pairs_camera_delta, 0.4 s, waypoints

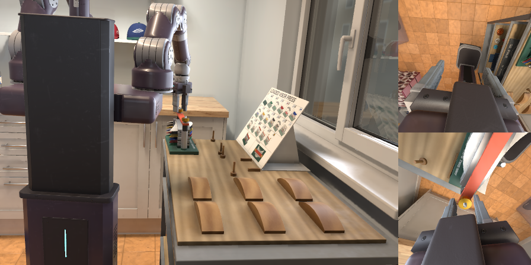R -87 -108 1662, -6 97 24, -69 13 -71, 42. L -465 -219 1477, -6 97 23, 100 6 1, 94. Base. Camera 455, 6 -97 -24

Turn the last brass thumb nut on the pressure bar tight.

R: position x=+2 y=-45 z=-15 | L: position x=+0 y=+0 z=+0 rotation rx=+0.1 ry=+0.0 rz=+0.0 | base forward=+0 left=+0 turn_left=+0.0
